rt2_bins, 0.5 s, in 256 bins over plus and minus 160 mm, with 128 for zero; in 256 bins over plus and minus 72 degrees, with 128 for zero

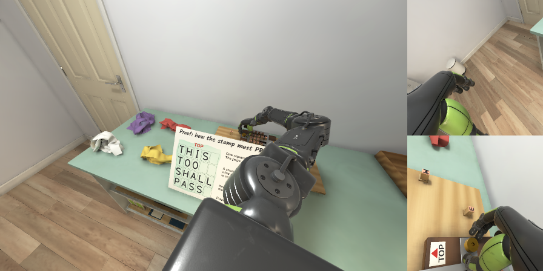R 170 -792 57, 1 0 -100, 92 -39 0, 32, tips 15 23 124, 23 70 125, 6 70 125, -10 40 66, -22 39 60. L 525 267 374, 0 0 -100, -100 0 0, 96, tips 15 12 123, 21 -106 124, 4 -106 125, -13 -107 122, -28 -104 102. Base. Head -60 40. Camera 63 -76 616, 38 -66 -65, -87 -50 0

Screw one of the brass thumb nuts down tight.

0 128 128 128 128 128 120 202 128 134 128 128 124 128 128 122 128 128 128 128 128 128 128 128 128 128 128 128 128 0 128 128 128 128 128 128 128 128 128 128 128 128 128 128 128 128 128 128 128 128
